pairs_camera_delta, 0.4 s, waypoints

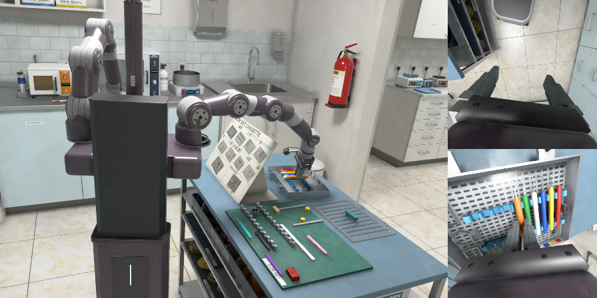R 348 122 1766, -12 78 62, -16 -63 76, 11. L -477 -67 1681, -7 93 36, -100 -4 -9, 94. Base. Camera 776, 7 -93 -36

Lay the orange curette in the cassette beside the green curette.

R: position x=-1 y=+8 z=+4 rotation rx=+0.4 ry=-0.4 rz=-0.4 grip=-11 | L: position x=+0 y=+0 z=+0 rotation rx=+0.1 ry=+0.0 rz=+0.0 | base forward=+0 left=+0 turn_left=+0.0
